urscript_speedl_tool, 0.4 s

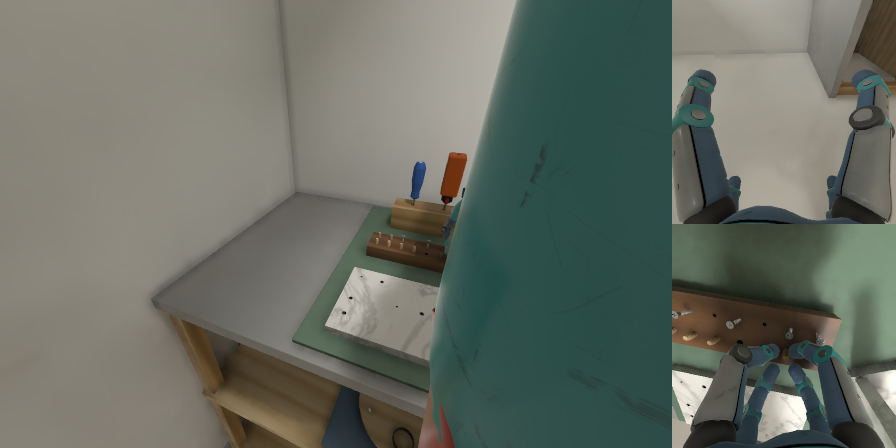R 269 336 459, -12 99 4, 52 10 -85, 20, tips 0 -17 123, 17 0 124, 0 17 123, -16 0 123. L -326 215 23, 2 -1 100, 70 72 -1, 126, tips 0 86 115, 86 0 115, 0 -86 115, -86 0 115. Base. Head -59 30. Camera 398, 0 50 87, 100 0 0

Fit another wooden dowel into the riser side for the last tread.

speedl(in_tool([0.003, 0.003, 0.028, 0.00, 0.00, 0.00]), a=5) # right
rq_move(214) # right
set_thumb([0.000, 0.000, 0.000]) # right
set_index([0.000, 0.000, 0.000]) # right
set_middle([0.000, 0.000, 0.000]) # right
set_ring([0.000, 0.000, 0.000]) # right
speedl(in_tool([0.000, 0.000, 0.000, 0.00, 0.00, 0.00]), a=5) # left
rq_move(0) # left
set_thumb([0.000, 0.000, 0.000]) # left
set_index([0.000, 0.000, 0.000]) # left
set_middle([0.000, 0.000, 0.000]) # left
set_ring([0.000, 0.000, 0.000]) # left
set_base([0.000, 0.000, 0.000])
set_head([0.00, 0.00])
